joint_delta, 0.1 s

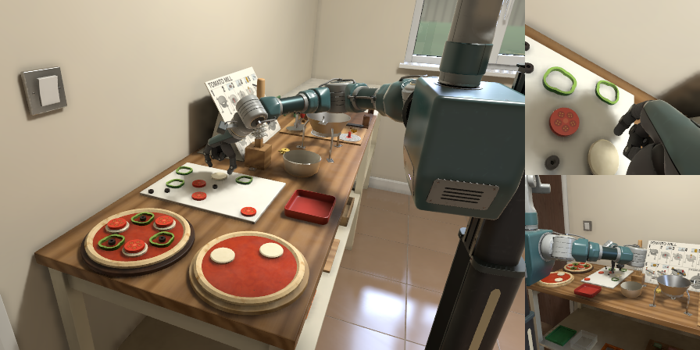R joints 72 56 -80 104 -137 77 -105, 595 -243 49, 0 0 -100, 92 -39 0, 43, tips 15 8 119, 15 86 120, 6 44 75, -10 40 66, -21 39 59. Torso joints 680. Base. Camera 257 728 507, 18 -89 -42, -97 -22 4

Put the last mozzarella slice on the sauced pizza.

R490497497476492487504501t500500500i500500500m500500500r500500500l500500500 B500500500
